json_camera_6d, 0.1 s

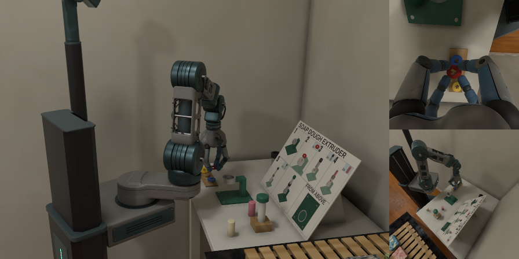R 74 146 1627, 0 95 32, -85 -16 50, 30, tips 0 -24 157, 24 0 157, 0 24 156, -25 0 157. Base. Camera 1585, 0 -95 -31
{"arm": {"position": [0.074, 0.146, 1.627], "rotation": [-0.521, 0.273, -0.809, -0.853, -0.162, 0.495], "gripper": 0.030, "thumb": [0.000, -0.024, 0.157], "index": [0.024, 0.000, 0.157], "middle": [0.000, 0.024, 0.156], "ring": [-0.025, 0.000, 0.157]}, "base": [0.000, 0.000, 0.000]}

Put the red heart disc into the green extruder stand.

{"arm": {"position": [0.093, 0.140, 1.576], "rotation": [-0.521, 0.268, -0.810, -0.853, -0.161, 0.496], "gripper": 0.014, "thumb": [0.000, -0.022, 0.156], "index": [0.021, 0.000, 0.155], "middle": [0.000, 0.021, 0.155], "ring": [-0.021, 0.000, 0.155]}, "base": [0.000, 0.000, 0.000]}
